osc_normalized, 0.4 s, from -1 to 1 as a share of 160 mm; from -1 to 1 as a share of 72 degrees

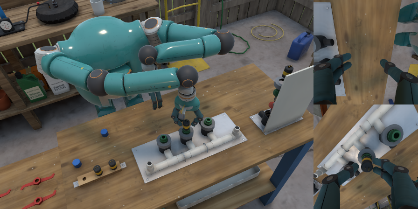R 485 195 976, 0 1 -100, -62 -78 -1, 32, tips 0 -25 146, 12 24 147, -12 24 146. L 306 122 969, -1 -1 -100, -100 3 1, 67, tips 0 43 145, 12 -42 147, -12 -42 147. Base. Camera 1011 -71 1725, -65 19 -73, 37 93 -9

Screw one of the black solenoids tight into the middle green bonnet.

[0.000, 0.003, -0.005, 0.000, 0.000, 0.000, 0.65, 0.000, 0.034, 0.000, 0.000, -0.030, 0.005, 0.000, -0.021, 0.000, 0.000, 0.000, 0.000, 0.000, 0.000, 0.000, -0.07, 0.000, 0.000, 0.000, 0.000, 0.000, 0.000, 0.000, 0.000, 0.000, 0.000, 0.000, 0.000]
